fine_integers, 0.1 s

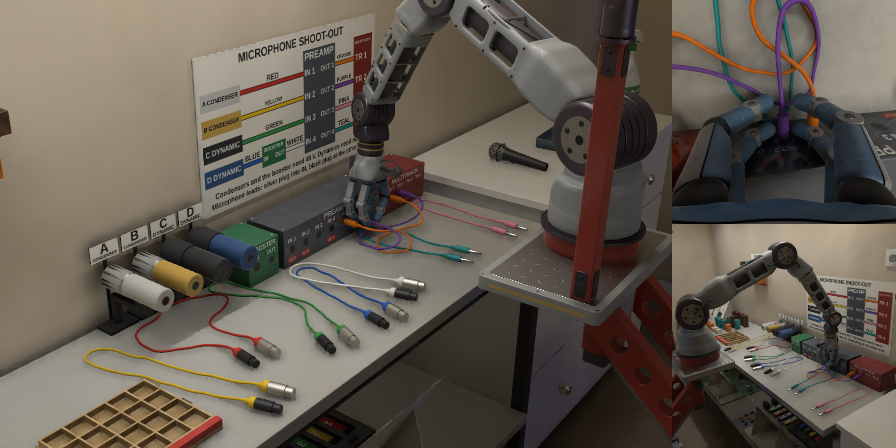R 783 -148 51, -2 11 -99, 3 99 10, 21, tips 19 -19 147, 18 18 147, -18 19 147, -18 -18 146. Base. Camera -308 1360 866, 56 -72 -41, -79 -62 0
78281,-14833,5068,-443,-31185,-1639,2056,1866,-1873,14656,1842,1782,14657,-1842,1854,14664,-1842,-1850,14650,0,0,0

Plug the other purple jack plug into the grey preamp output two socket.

78276,-14819,5064,-435,-31177,-1640,2342,1867,-1951,14666,1842,1962,14683,-1842,2003,14680,-1842,-2099,14689,1,2,-1
